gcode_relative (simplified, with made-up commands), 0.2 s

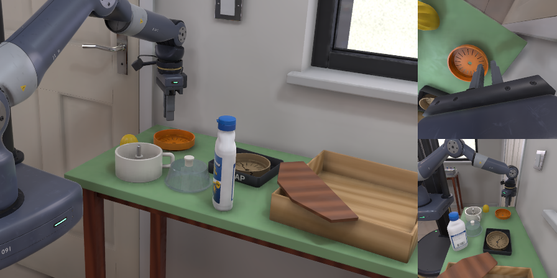R 19 639 783, 0 1 -100, -76 64 0, 18. Base. Camera 867 -544 1277, -48 80 -36, 85 53 4

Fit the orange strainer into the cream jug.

G91 G1 X0.5 Y0.0 Z-4.9
